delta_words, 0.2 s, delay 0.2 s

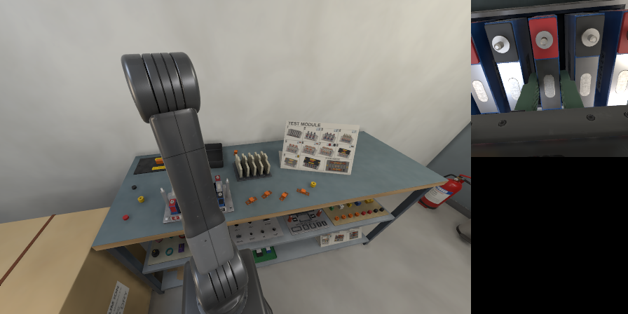R -163 590 499, 0 100 0, 98 0 20, 26. Base. Head -11 38. Camera 684, 0 62 79, 100 0 0

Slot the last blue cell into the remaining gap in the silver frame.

R left 1 up 2 away 1 tipaway 0 close 14 B500500500
